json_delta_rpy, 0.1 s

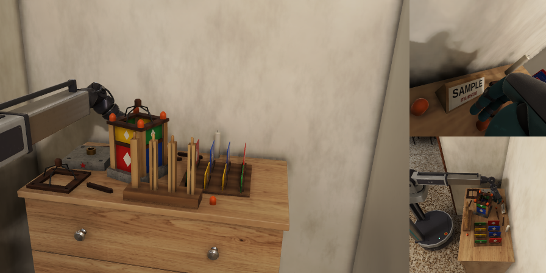R 847 -297 999, 2 -7 -100, 25 -97 8, 34, tips 15 23 122, 24 72 123, 6 72 123, -8 31 78, -18 32 70. Base. Camera -487 -500 1492, 94 -5 -33, -4 -100 3

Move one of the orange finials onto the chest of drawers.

{"arm": {"position": {"x": -0.4, "y": -3.1, "z": 1.5}, "rotation": {"roll": -0.6, "pitch": 0.6, "yaw": 1.2}, "grip": 0.42, "thumb": {"thumb_x": 0.1, "thumb_y": -1.4, "thumb_z": 0.0}, "index": {"index_x": 0.0, "index_y": 1.5, "index_z": 0.0}, "middle": {"middle_x": 0.0, "middle_y": 1.4, "middle_z": 0.0}}}
